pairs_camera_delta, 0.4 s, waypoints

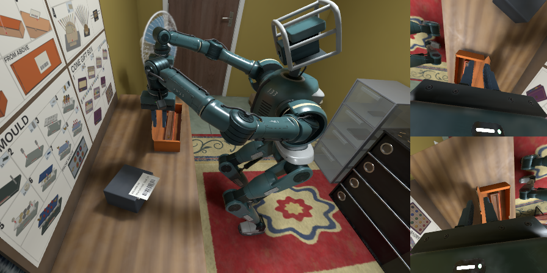R -217 -282 1012, -12 77 63, 99 6 12, 24. L -168 -49 744, -11 76 64, -99 -5 -12, 22. Base. Camera 634, 11 -76 -64

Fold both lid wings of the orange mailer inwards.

R: position x=-1 y=-1 z=+0 rotation rx=+0.0 ry=+0.1 rz=+0.5 | L: position x=-29 y=-12 z=+5 rotation rx=-0.1 ry=-0.3 rz=+0.4 | base forward=+0 left=+0 turn_left=+0.0
